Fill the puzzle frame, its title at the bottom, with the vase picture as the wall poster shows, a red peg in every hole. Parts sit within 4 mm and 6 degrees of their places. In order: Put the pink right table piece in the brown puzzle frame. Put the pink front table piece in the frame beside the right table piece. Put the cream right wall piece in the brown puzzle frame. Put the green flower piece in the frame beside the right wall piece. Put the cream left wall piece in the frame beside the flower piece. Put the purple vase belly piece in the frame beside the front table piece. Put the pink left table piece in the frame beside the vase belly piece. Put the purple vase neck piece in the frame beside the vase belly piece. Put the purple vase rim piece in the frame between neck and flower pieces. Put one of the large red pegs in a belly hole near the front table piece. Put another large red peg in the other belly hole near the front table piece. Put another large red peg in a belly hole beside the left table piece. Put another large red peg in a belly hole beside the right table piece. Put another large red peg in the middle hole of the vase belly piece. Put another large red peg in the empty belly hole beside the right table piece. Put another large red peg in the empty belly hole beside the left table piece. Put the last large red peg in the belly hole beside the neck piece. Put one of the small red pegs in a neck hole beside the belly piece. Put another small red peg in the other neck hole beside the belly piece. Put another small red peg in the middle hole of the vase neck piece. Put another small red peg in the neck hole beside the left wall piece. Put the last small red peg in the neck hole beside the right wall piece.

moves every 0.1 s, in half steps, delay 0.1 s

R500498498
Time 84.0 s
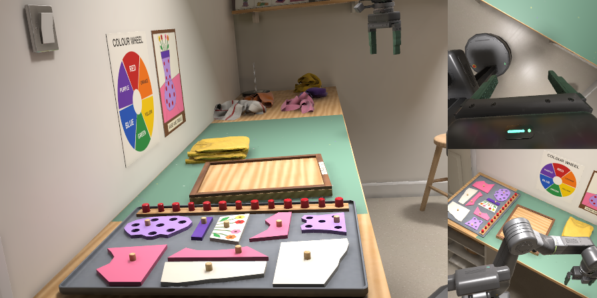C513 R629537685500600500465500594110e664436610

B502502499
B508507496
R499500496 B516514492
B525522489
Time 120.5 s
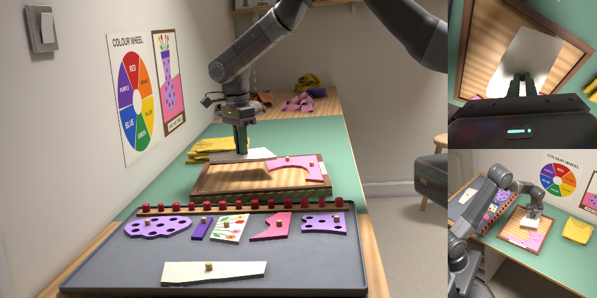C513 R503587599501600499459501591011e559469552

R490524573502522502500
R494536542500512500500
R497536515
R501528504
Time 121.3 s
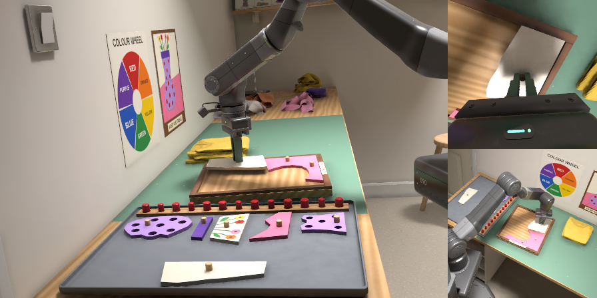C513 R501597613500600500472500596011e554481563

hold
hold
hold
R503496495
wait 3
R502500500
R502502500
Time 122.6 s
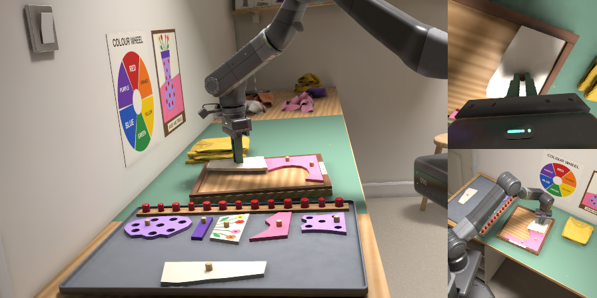C513 R501597613500600500472500596011e554481563

hold
hold
hold
R502506500
R502514500
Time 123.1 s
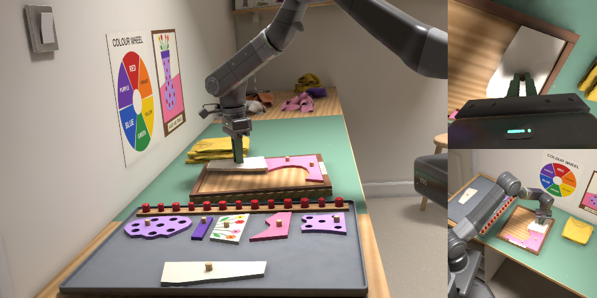C513 R501598613500600500472500596011e554481562

R501512506
R503502514
R503498514
R502498510
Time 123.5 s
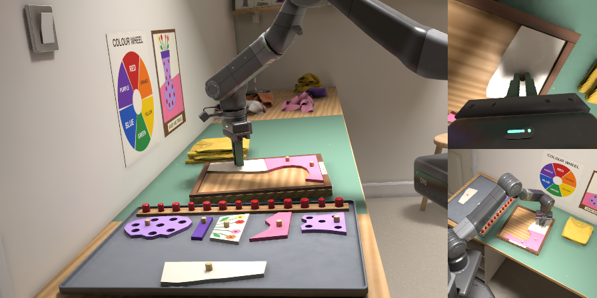C513 R501600615500600500472500596011e553483564

hold
hold
R502498500500500500510
hold
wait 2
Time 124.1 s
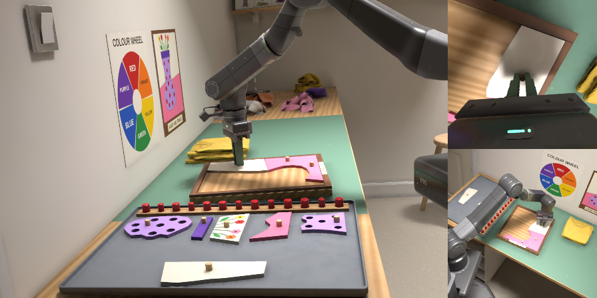C513 R501600616500600500472500596011e553484565

hold
hold
hold
R502492498
R502484498
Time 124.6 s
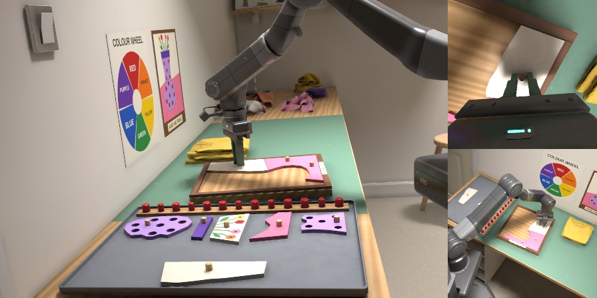C513 R501600616500600500472500596021e553484565

R502470498
R501458494
R498448470500494500500
R496452440500488500500
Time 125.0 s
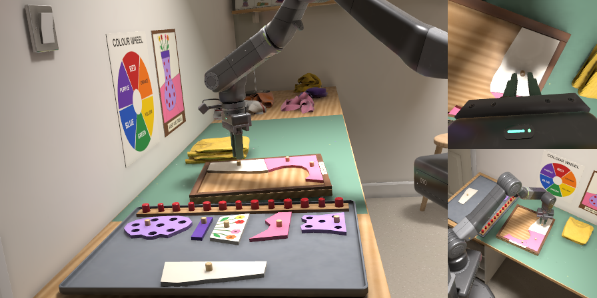C513 R501593615500600500471500596021e555481564

R495468411500482500500
R491488396500478500500
R490496390500478500500
R490498390500478500500
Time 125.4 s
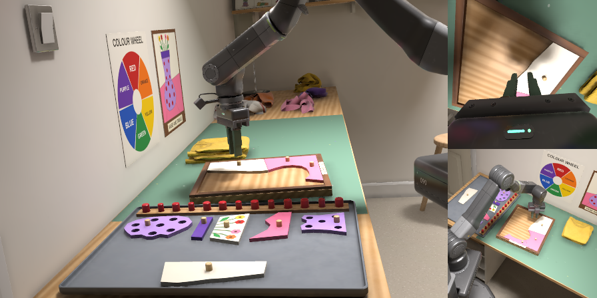C513 R499588596500600500458500591021e556472553

R492498389500478500500
R492498389498478500500
R490498390498478500500
R490498390500478500500
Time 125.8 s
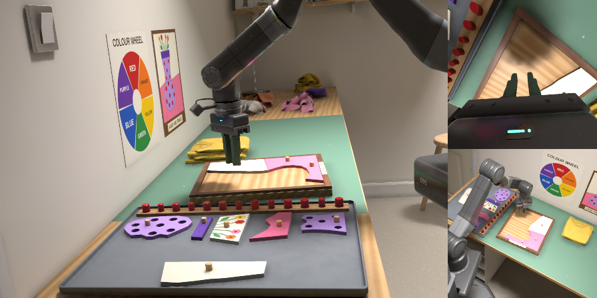C513 R497588572500600500444500583021e556467540

R492498387500476500500
R490498388500476500500
R490498390498478500500
R490498390498478500500
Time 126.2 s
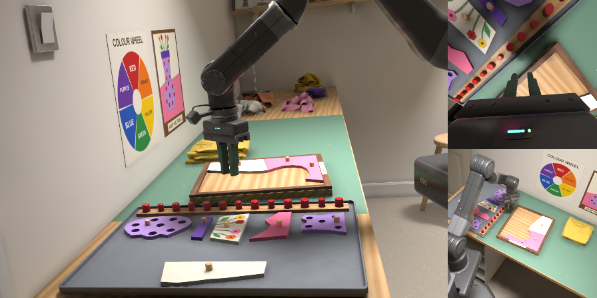C513 R494588548500600500430500572021e556464526

R490498390500478500500
R490500390500478500500
R491506392498478500500
R492512398498478500500
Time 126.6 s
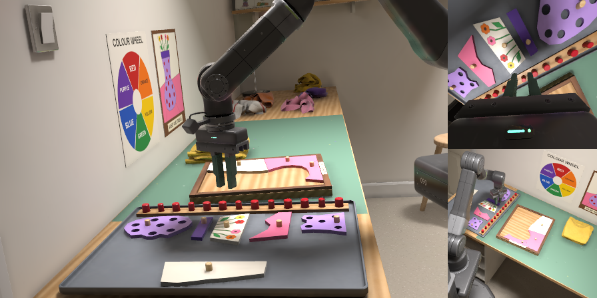C513 R492588525500600500419500559021e556463513

R494526420500484500500
R495536446500490500500
R499536474498494500500
R500530492
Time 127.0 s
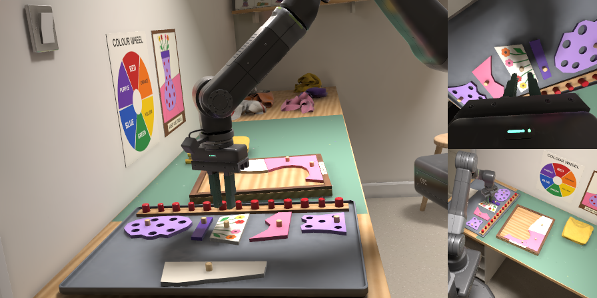C513 R491595509501600500413500550021e553467503

R502516500
hold
R502498500
hold
R502502500
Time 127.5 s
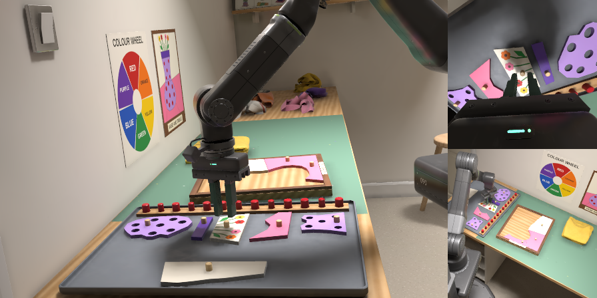C513 R491598509500600500413501550021e551469503

R502514502
R502528502
R500528500
R502520500
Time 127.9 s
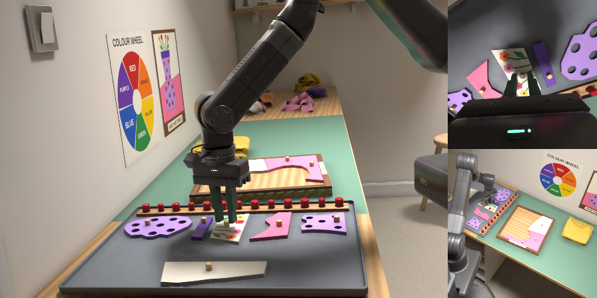C513 R491602509501600500413501550021e550471502

R502508500
hold
hold
R502500500500500500485
hold
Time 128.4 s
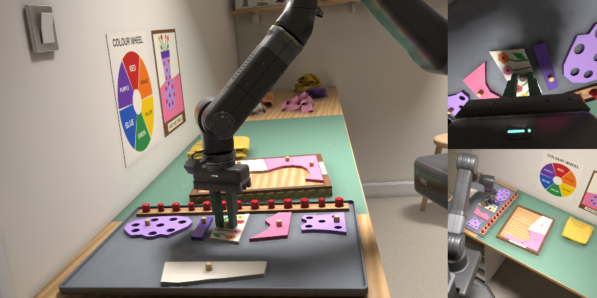C513 R491604509501600500413501550021e548473502

hold
hold
hold
hold
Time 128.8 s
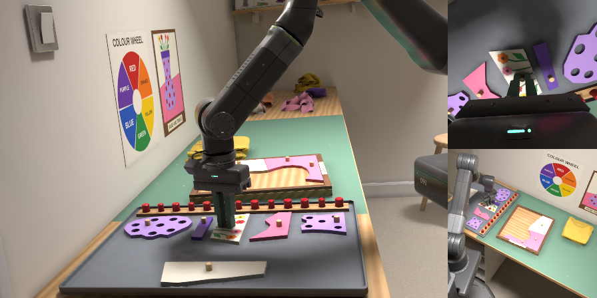C513 R491604509501600500413501550011e548473502

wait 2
R500490502
R500482502
R502468500
R503456504500504500500
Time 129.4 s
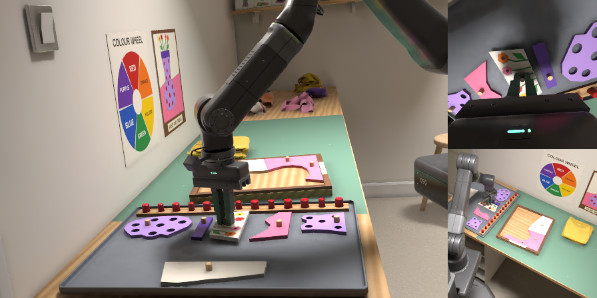C513 R491602509501600500413501550011e549472502

R500442520500522500500
R498436543500544500500
R498450562500564500500
R498470572500576500500
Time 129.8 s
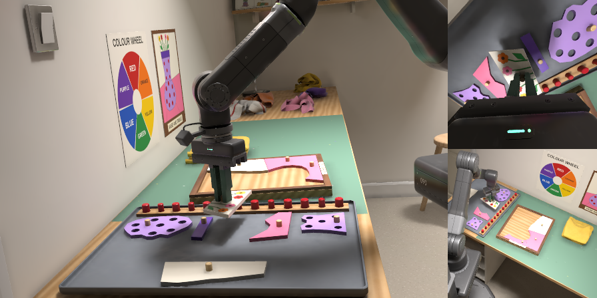C513 R490590515500600500427500568011e554465506

R496486574500580500500
R496494574500580500500
R496498574502580500500
R497498576502580500500
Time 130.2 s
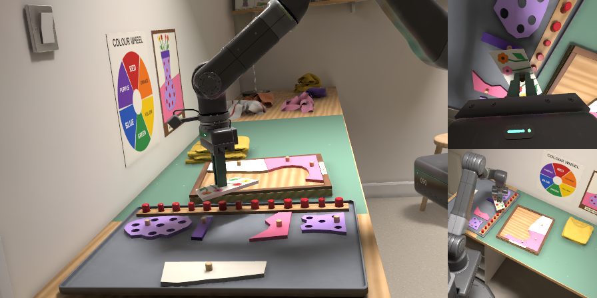C513 R489587531500600499478501597011e555464514

R499498576500580500500
R498498574500580500500
R496498574500580500500
R496500574500580500500
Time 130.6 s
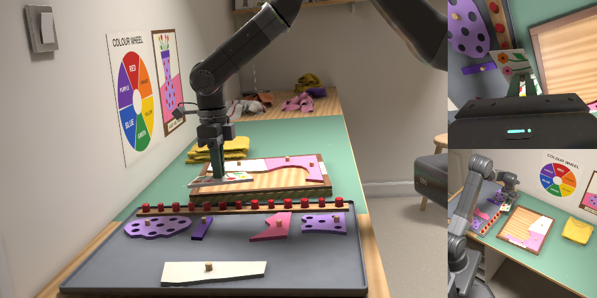C513 R488587547500600500537500593011e553466523

R498498574500580500500
R498498574502580502500
R498498574502580500500
R496498572500580500500
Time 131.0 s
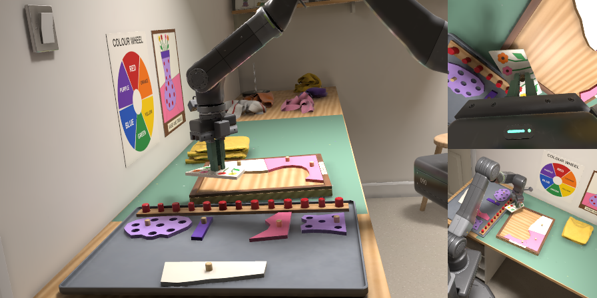C513 R487587563500600500583500556011e552469532

R496498572500580502500
R498500574500580502500
R498502574500580500500
R498508570500576500500
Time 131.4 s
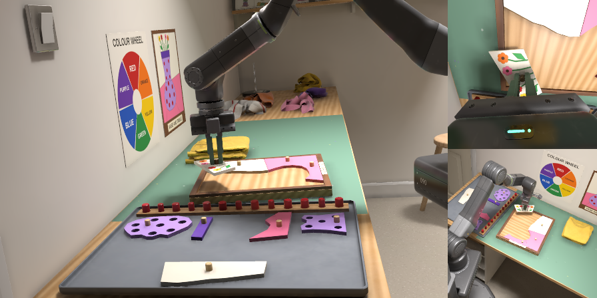C513 R486587580500600500600500499011e551473541

R499524555502560500500
R499534537502542500500
R499536516500522502500
R501530504
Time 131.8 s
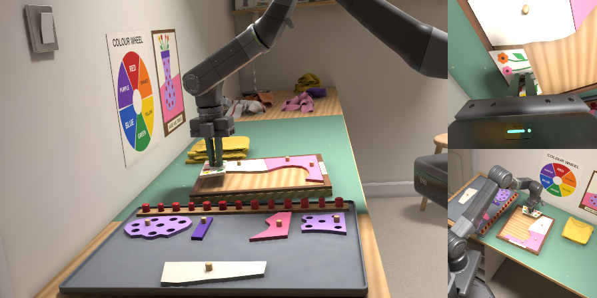C513 R485593590500600500591500460011e548479548

R502516498
hold
hold
hold
R504504499
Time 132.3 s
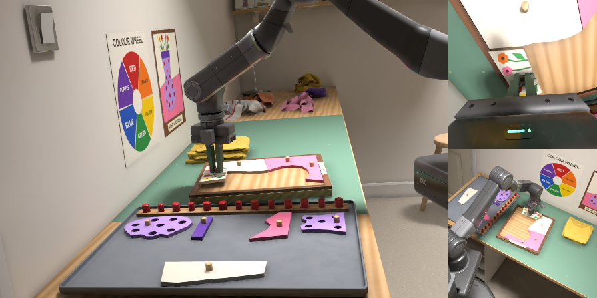C513 R485597590499600500591501459011e547482549

R502510500
R502512500
R502510498
R500506502
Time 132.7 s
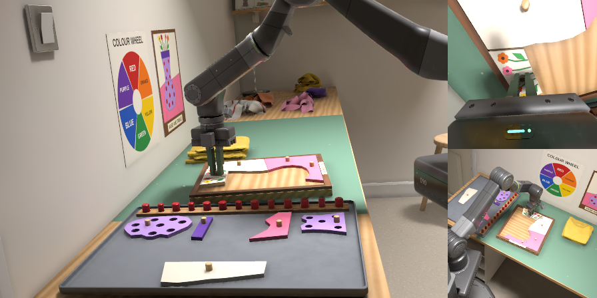C513 R485599591499600500591500459011e546483550

R499502504
R499500504
R500498502500502500500
hold
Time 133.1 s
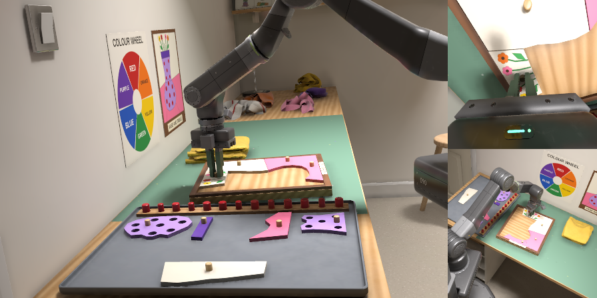C513 R485600591499600500591500459011e546484550

hold
R502498500
hold
R502498500500500500510
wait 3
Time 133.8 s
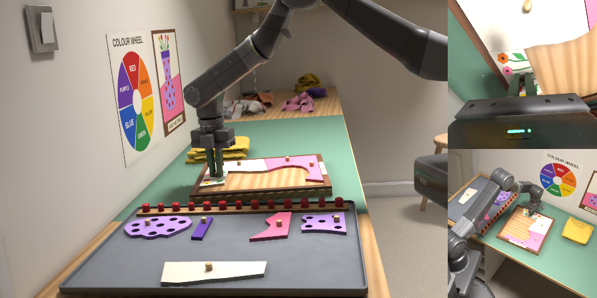C513 R485600592500600500591500458014e546484550

hold
R502492498
R502484498
R502470500
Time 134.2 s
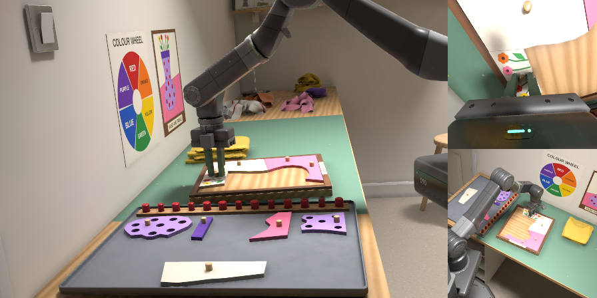C513 R485599592500600500591500458021e546484550

R501458494
R500450469
R500452439
R499466413500498500500
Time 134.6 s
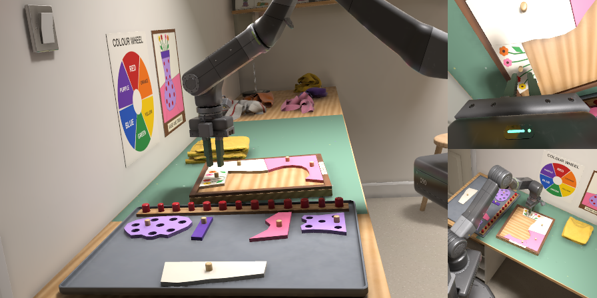C513 R485591588500600500591500458021e548479548

R500486398
R500498390500498500500
R498498388
R498498388
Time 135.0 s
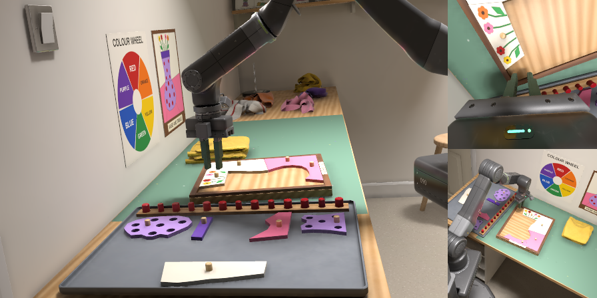C513 R485588566500600500591500459021e550472536

R498498390500498500500
R500498390
R500498390
R500498390
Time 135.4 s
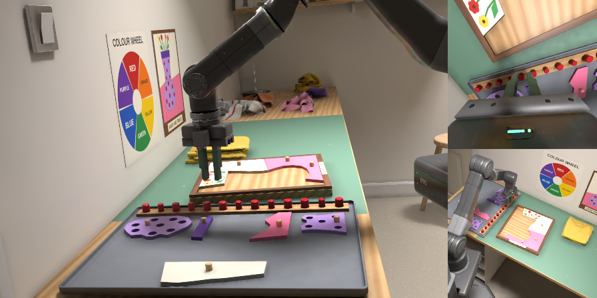C513 R484588542500600500592501460021e551469523

R498500390
R498498390498498500500
R498498390
R500498390500498500500
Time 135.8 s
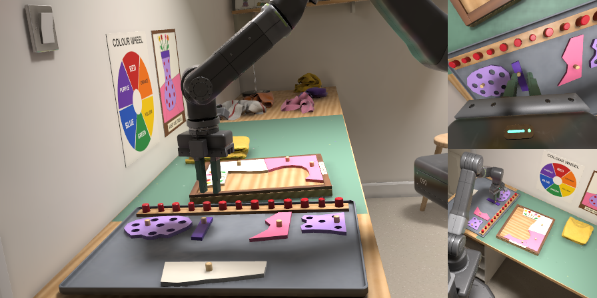C513 R484588518500600500592500461021e552467510

R500500390
R498498390
R498498390498498500500
R498498390
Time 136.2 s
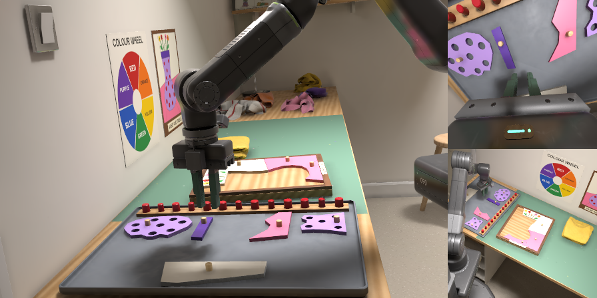C513 R483588494500600501592501462021e553468497

R499500392
R499504392
R500512398500498500500
R500526420
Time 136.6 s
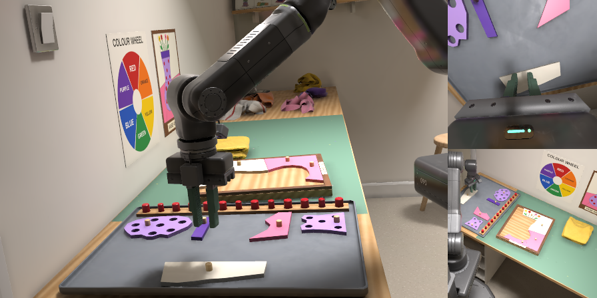C513 R483589471500600500593500462021e554471485

R500536449
R500538478
R501530494
R502516500
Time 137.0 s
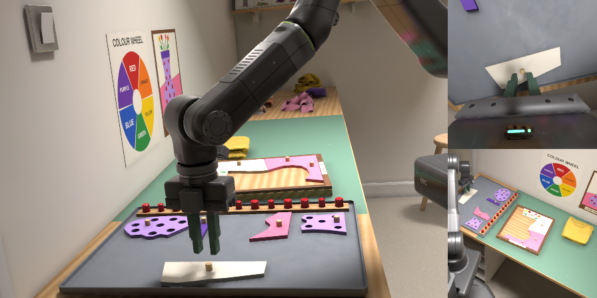C513 R483597461500600501593500463021e553478477

R502504502
hold
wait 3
R501498504
hold
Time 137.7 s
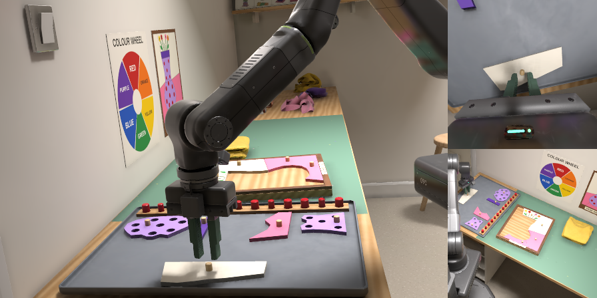C513 R483598461500600500593500463021e552479477

hold
hold
R502516502
R502530502
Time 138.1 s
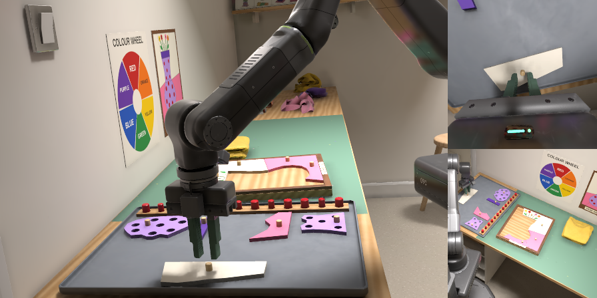C513 R483598461500600500593500463021e552479477

R500530502
R500516502
R502508502
hold
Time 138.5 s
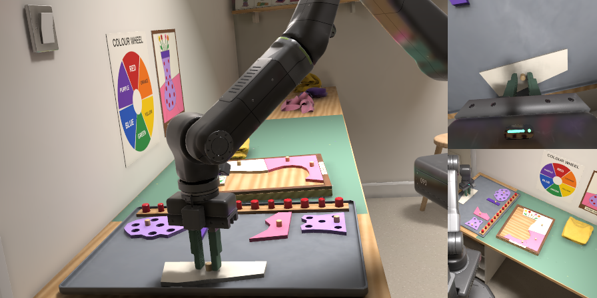C513 R483604461500600500593500463021e550482476

hold
R500498500500500500486
hold
hold
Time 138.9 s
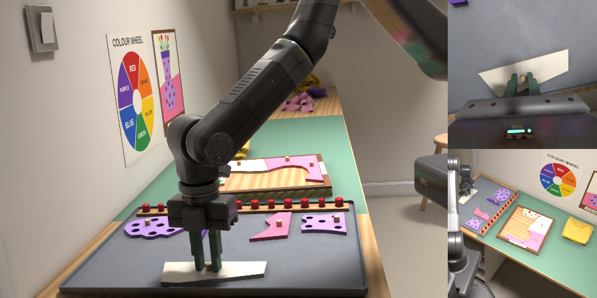C513 R483604461500600500593500463021e550482476

hold
hold
hold
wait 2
R502490502
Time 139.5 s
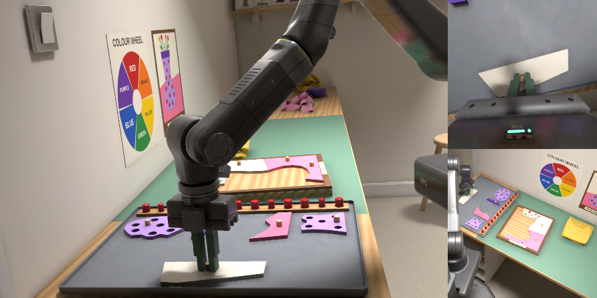C513 R483604461500600500593500463011e550483476

R502482502
R502468502
R503458505500496500500
R505442524500480500500
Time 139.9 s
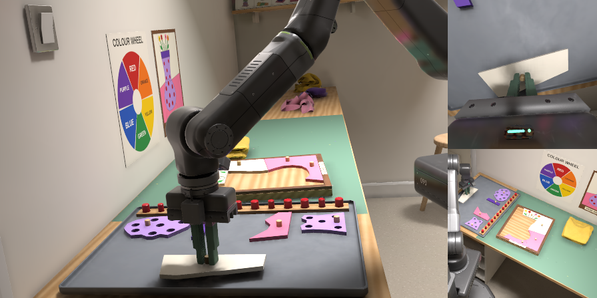C513 R483599461500600500593500463011e551480476

R507434546500462500500
R512446569500442500500
R515468585500428500500
R516486591500422498500
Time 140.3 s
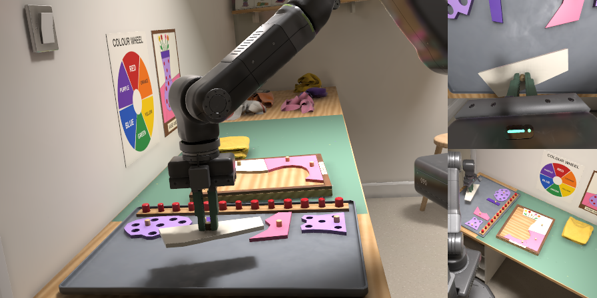C513 R484588472499600500600501496011e555471483

R516496591500422498500
R514498591500422500500
R516498591500420502500
R516498591502420502500
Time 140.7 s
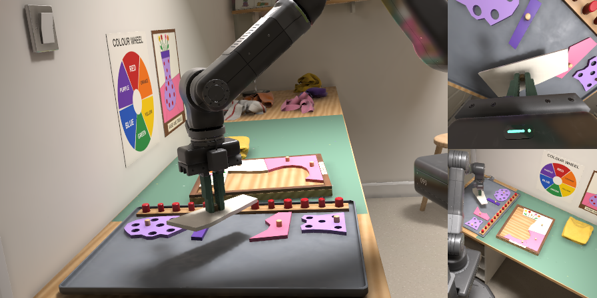C513 R487587492500600499585500552011e556467493

R516498591502422500500
R516498591502422500500
R516498591500420500500
R516498591500420500500
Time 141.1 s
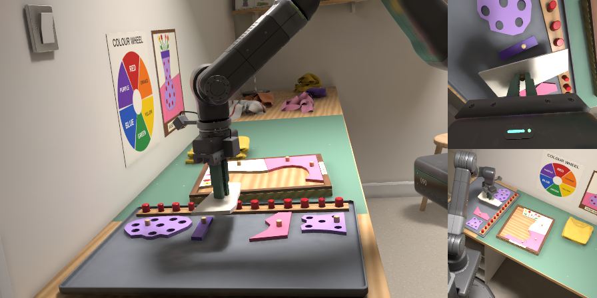C513 R490587511500600500542500591011e556464504

R516500591502420500500
R516498589502420500500
R516498589500420500500
R516498591500422500500
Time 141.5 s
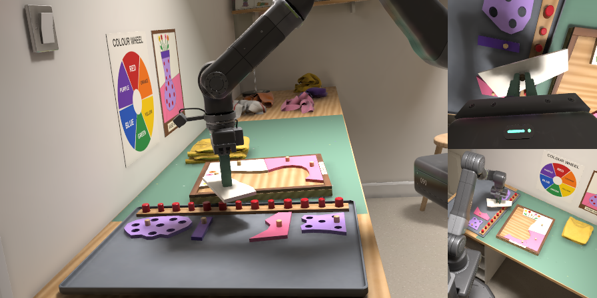C513 R493587531500600499483501599011e556463514

R516498591502422500500
R516498589502420500500
R518500588500420502500
R516502589500422502500
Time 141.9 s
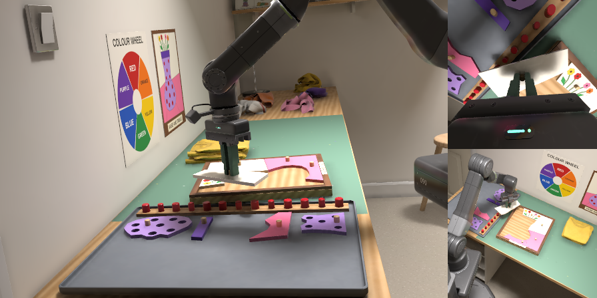C513 R496587550501600500431501573011e557463525

R515508585502424500500
R513524565502442500500
R508536541500462500500
R504536518500482500500
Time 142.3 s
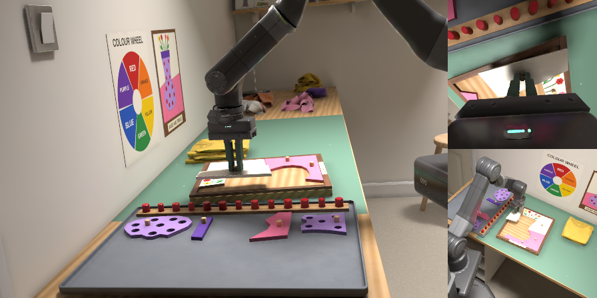C513 R499591567501600500406501533011e556465535

R503530504
R504516497502500502500
R502504498
hold
